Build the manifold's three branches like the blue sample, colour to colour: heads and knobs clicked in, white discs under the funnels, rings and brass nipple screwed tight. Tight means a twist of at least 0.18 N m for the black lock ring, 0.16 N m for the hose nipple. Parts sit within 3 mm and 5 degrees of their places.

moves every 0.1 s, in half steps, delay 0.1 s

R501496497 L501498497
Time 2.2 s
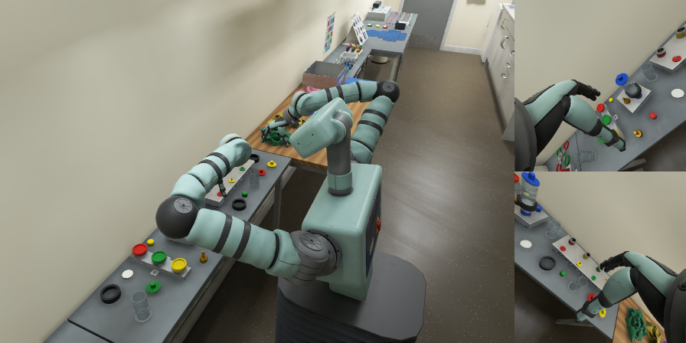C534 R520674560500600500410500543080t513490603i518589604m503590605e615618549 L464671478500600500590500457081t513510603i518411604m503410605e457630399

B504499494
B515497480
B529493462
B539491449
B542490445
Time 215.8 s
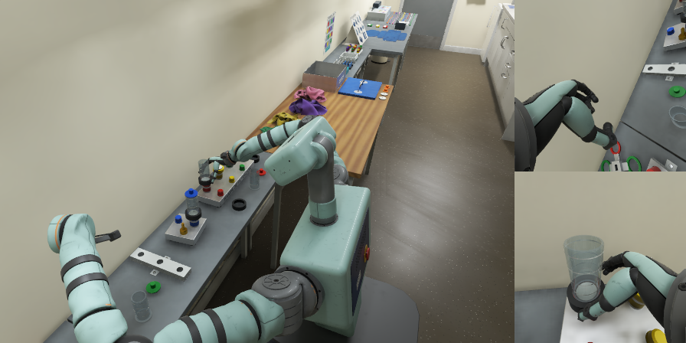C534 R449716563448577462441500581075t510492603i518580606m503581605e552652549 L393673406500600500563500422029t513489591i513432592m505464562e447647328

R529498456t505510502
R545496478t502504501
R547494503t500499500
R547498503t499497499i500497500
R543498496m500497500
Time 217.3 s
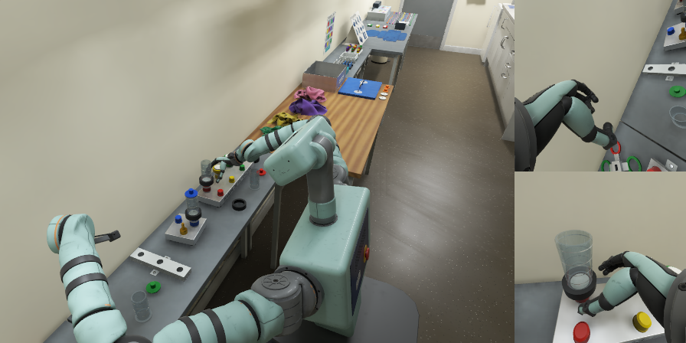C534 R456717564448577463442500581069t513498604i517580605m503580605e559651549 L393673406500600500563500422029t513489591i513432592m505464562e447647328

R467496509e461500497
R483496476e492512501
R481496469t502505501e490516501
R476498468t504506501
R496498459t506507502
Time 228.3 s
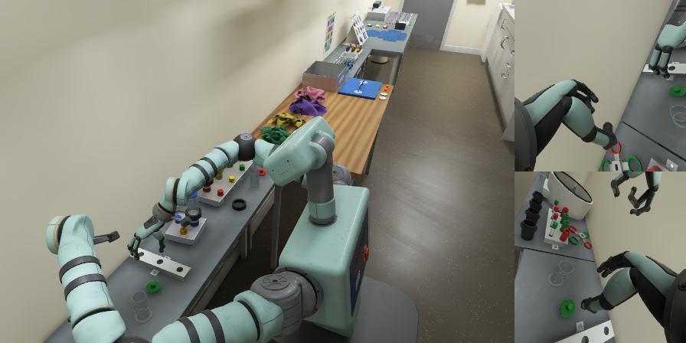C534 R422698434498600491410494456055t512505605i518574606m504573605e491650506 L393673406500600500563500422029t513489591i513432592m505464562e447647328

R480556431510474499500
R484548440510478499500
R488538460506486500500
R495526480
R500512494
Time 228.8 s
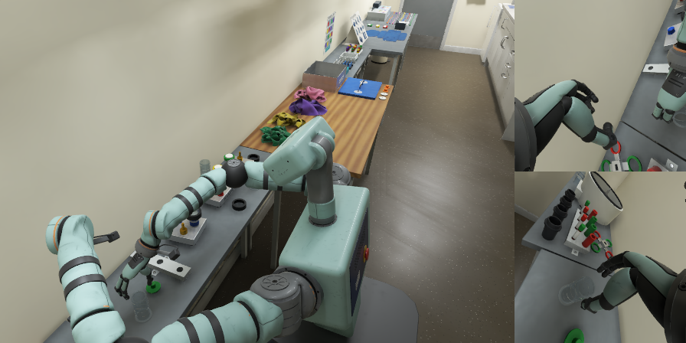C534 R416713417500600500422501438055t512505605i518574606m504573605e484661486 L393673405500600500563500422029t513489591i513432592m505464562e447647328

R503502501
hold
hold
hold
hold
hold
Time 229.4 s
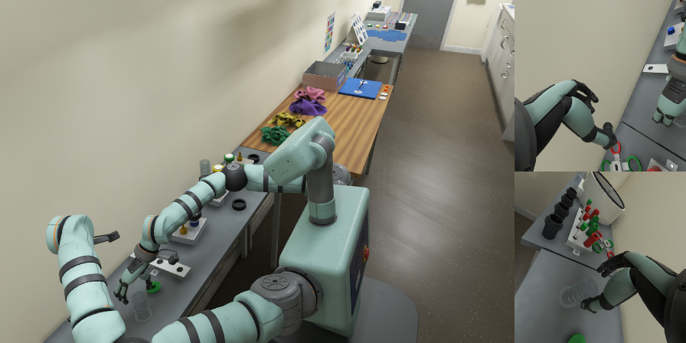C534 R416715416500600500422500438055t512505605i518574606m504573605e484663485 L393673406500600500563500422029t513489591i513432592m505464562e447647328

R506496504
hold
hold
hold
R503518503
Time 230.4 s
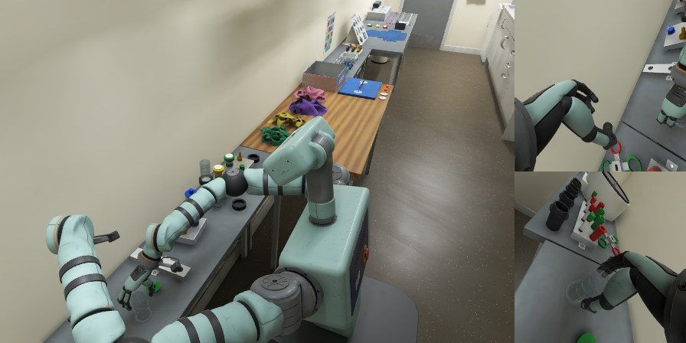C534 R416724417500600500422500438053t512507605i518573605m504572605e484668485 L393673406500600500563500422029t513489591i513432592m505464562e447647328

Rt500505500i500496500m500495500
Rt500504500i500495500m500495500
Rt500504500i500495500m500495500
Rt500504500i500495500m500495500
Rt500501500i500495500m499500500
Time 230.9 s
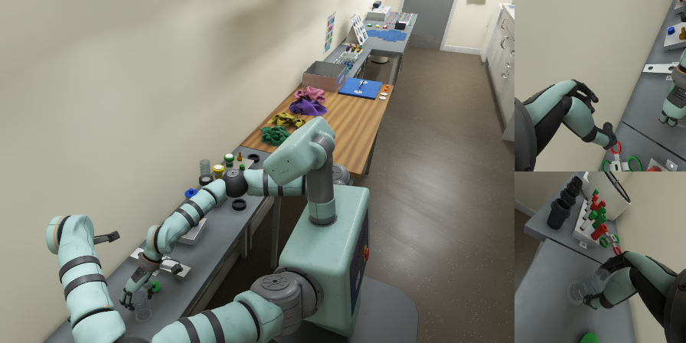C534 R417725417500600500422500438040t513512605i518566606m504565605e484669485 L393673406500600500563500422029t513489591i513432592m505464562e447647328

Rt500499500i500497500
Rt500504500m500499500
Rt501510499i500496499m500497499
R505492502
R509470507t501507499
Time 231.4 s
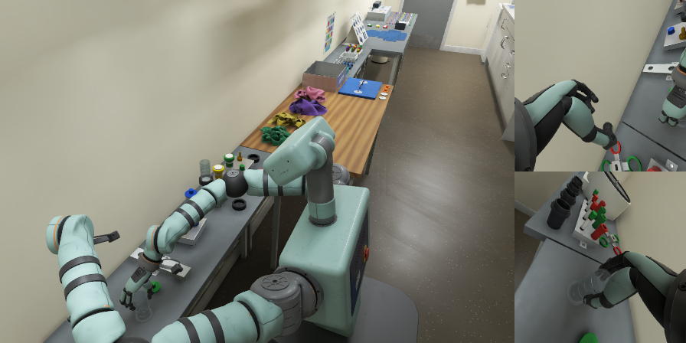C534 R417725417500600500422500438038t513513605i518564605m503564605e484669485 L393673406500600500563500422029t513489591i513432592m505464562e447647328

R518444515500504500500t500507499
R536430532500510500500e509442550
R553424549500514500500i499495499
R561424559500516500500t500509499i499494499m500497500
R563424561499516498500t501510498
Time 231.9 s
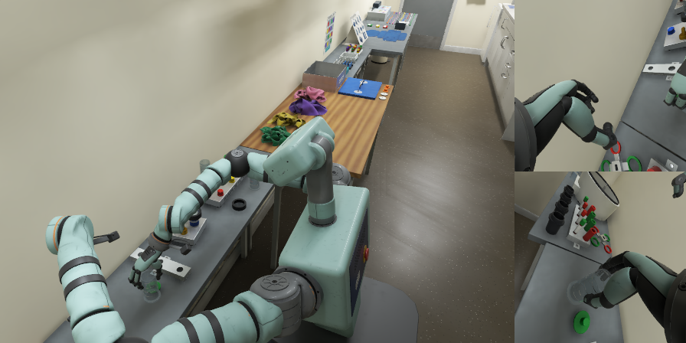C534 R425709425499600500417499444038t513513605i518564605m503564605e486657496 L393673406500600500563500422029t513489591i513432592m505464562e447647328

R563424561499516498500i500494499
R561424559501516497500m501496499
R561428561501516497500i500493499
R561432566502516499500
R557440578502518499500
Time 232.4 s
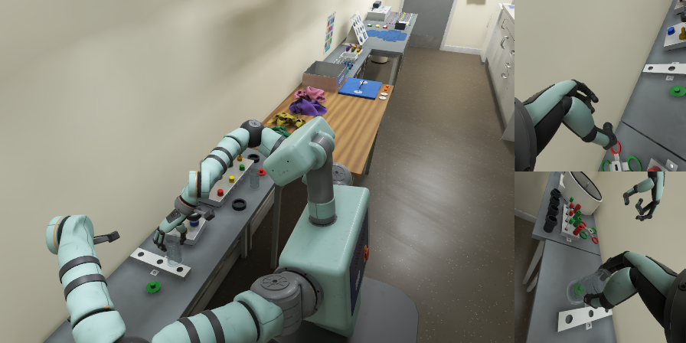C534 R441690442499600500409499458037t513514604i518564605m504564605e498640514 L393673405500600500563500422029t513489591i513432592m505464562e447647328

R553450587499518498500
R547466594499518498500
R542480602501518497500
R537490606501516497500
R533494607499516498500
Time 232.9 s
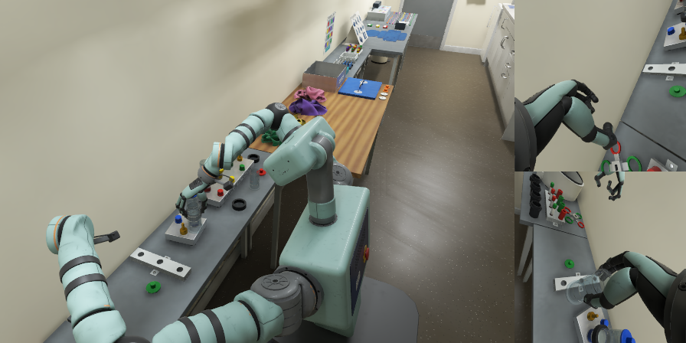C534 R453681467499600500404499473037t513514604i518564605m504564605e518632531 L393673406500600500563500422029t513489591i513432592m505464562e447647328

R531496608502516499500
R531498608502516499500
R532498605500516500500
R532498605500518500500e579508521
R532498605501518497500e575504514
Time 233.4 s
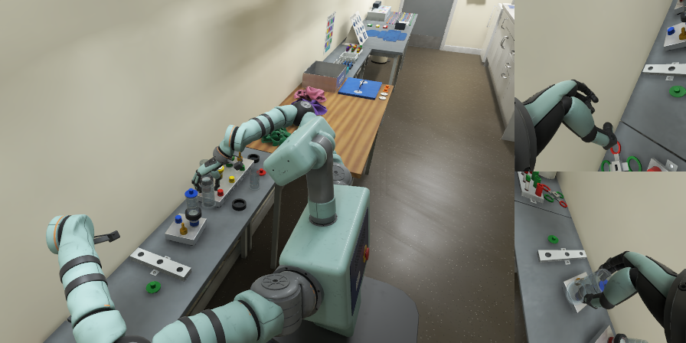C534 R461681496499600499401499488037t513514604i518564605m504564605e542636543 L393673406500600500563500422029t513489591i513432592m505464562e447647328

R530496606501516497500
R530496606502516499500
R530498606502516499500
R530498604502516499500
R532496603500516500500
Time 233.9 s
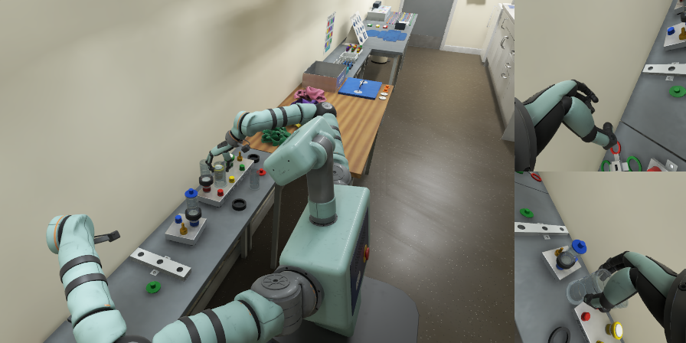C534 R469681526500600500400500504037t513514604i518564605m504564605e562638546 L393673406500600500563500422029t513489591i513432592m505464562e447647328

R532496603500518500500
R532496603502518499500
R529496602502516499500
R527498603502516499500
R517504604502518499500
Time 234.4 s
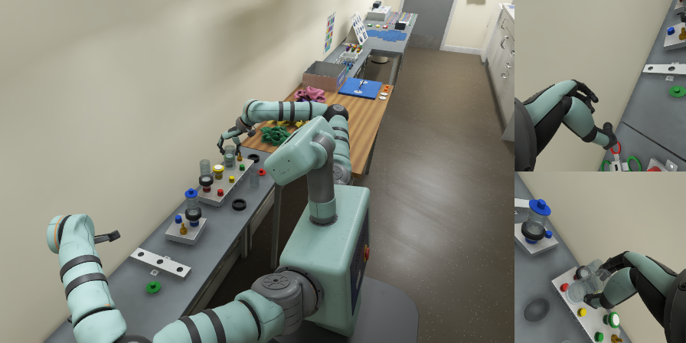C534 R477681555500600500402500520037t513514604i518564605m504564605e573639545 L393673406500600500563500422029t513489591i513432592m505464562e447647328

R501510601503520501500
R469522589503520501500e446506510
R442534571500518500500
R430538549502518499500
R435538531503516501500
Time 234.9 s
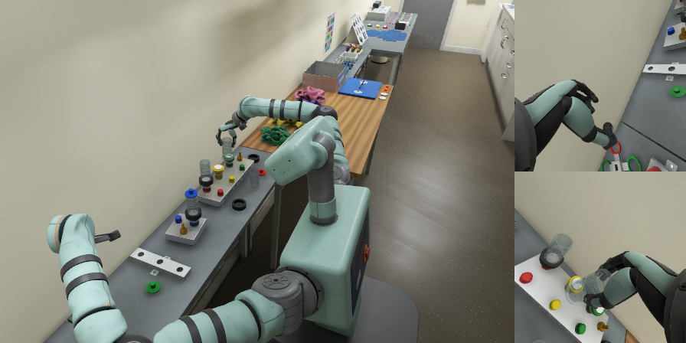C534 R470687579500600499407501536037t513514604i518564605m504564605e563641547 L393673406500600500563500422029t513489591i513432592m505464562e447647328

R457534515
R479526505503502501500
R494514500t500508499i500495499m499497499
Rt500507500i500496500
hold
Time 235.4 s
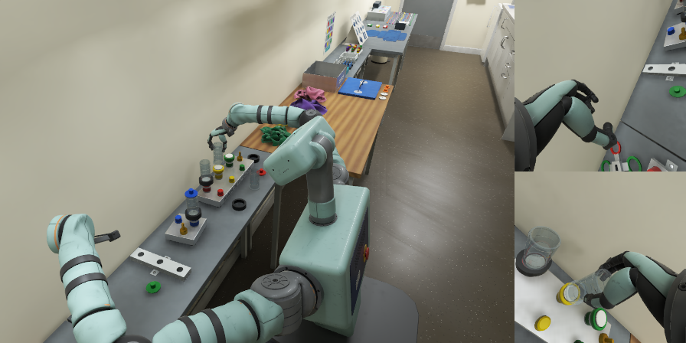C534 R462695583500600500409500541037t513514604i518564605m503564605e552646548 L393673406500600500563500422029t513489591i513432592m505464562e447647328

R499496496m500498500
hold
hold
R501496496
R500494494
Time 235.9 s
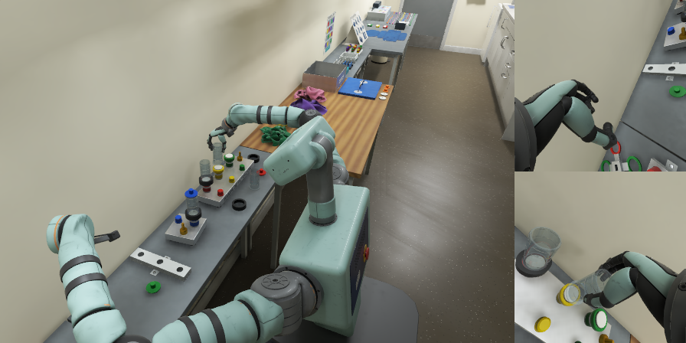C534 R461695583500600500409500541038t513514605i518564606m503564605e552646548 L393673406500600500563500422029t513489591i513432592m505464562e447647328

hold
hold
hold
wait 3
R502512499
R503526501
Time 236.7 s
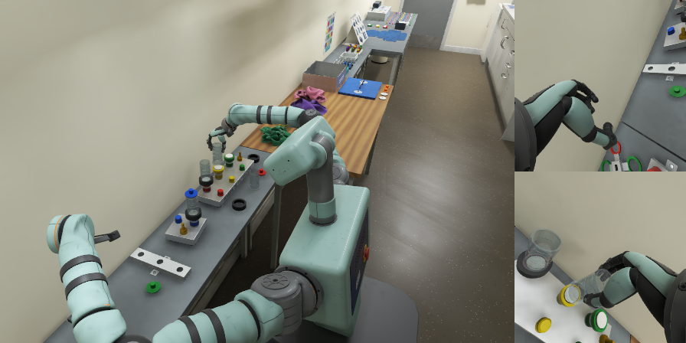C534 R461695582500600500409500541038t513514605i518564606m503564605e552645548 L393673406500600500563500422029t513489591i513432592m505464562e447647328

R503528501
R504524499
R503512497
hold
hold
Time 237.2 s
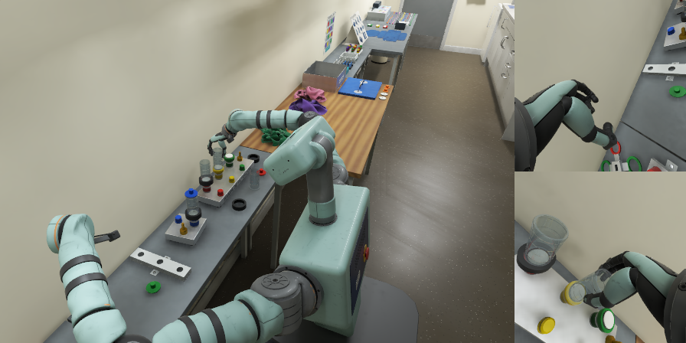C534 R461702583500600500409500541038t513514605i518564606m503564605e552648549 L393673406500600500563500422029t513489591i513432592m505464562e447647328

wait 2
R502498499
Rt500504500i500498500m500498500
Rt499500500i500499500m500499500
R502496499t500499500i500501500m500501500
Rt500498500i500502500m500502500
Rt500498500i500503500m500503500
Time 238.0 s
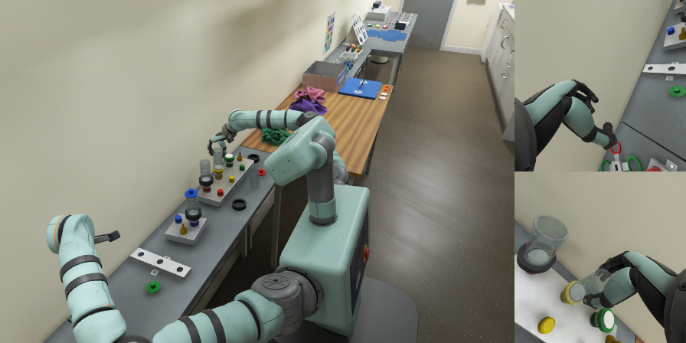C534 R461701583500600500409500541039t512512605i518565606m503564605e551648549 L393673406500600500563500422029t513489591i513432592m505464562e447647328

Rt500497500i500503500m500504500
Rt500495500i500506500m500506500
hold
Rt500498500
R501482497m501501500
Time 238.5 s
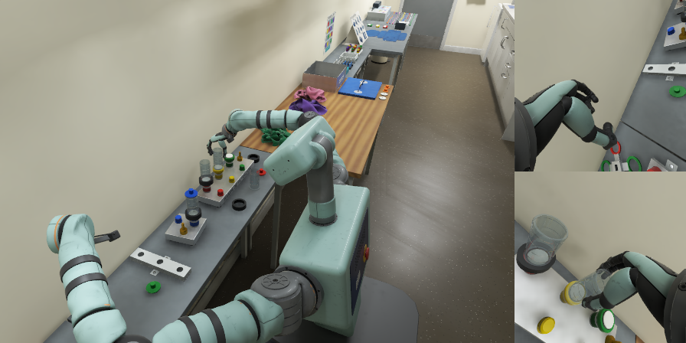C534 R461702583500600500409500541050t512507605i518571606m503571605e552648549 L393673406500600500563500422029t513489591i513432592m505464562e447647328

R501456497
R506438492498500501500t501494500i500506500m500507500
R512432481494500502500t501489500i500511500m500511500
R525446462487502506500
R539470442479502512500
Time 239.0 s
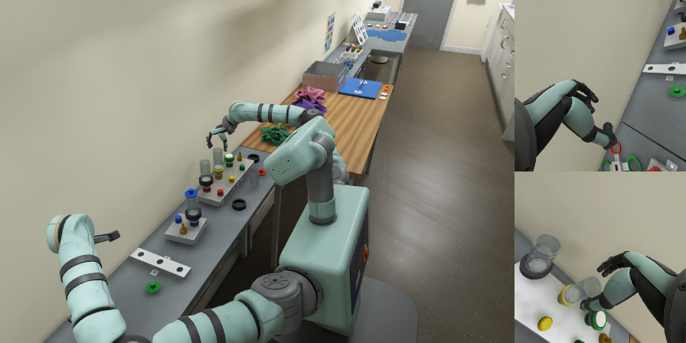C534 R462690581499600498409500541062t513502605i518577606m503577606e554644548 L393673406500600500563500422029t513489591i513432592m505464562e447647328

R549490426473502514500
R556502417472502512500
R554520418470502512500
R550542424469502515500
R543564434469502515500
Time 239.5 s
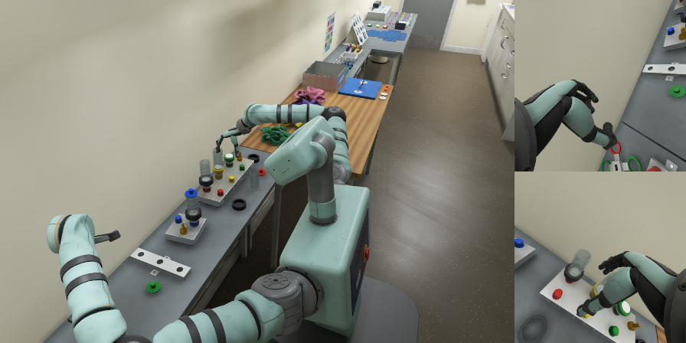C534 R474689561488596476410499544074t513496605i518583606m503582605e573642546 L393673406500600500563500422029t513489591i513432592m505464562e447647328

R534582450470500512500
R525592462470500512500
R519598470472502512500
R516586480478502510500
R511558488486502507500
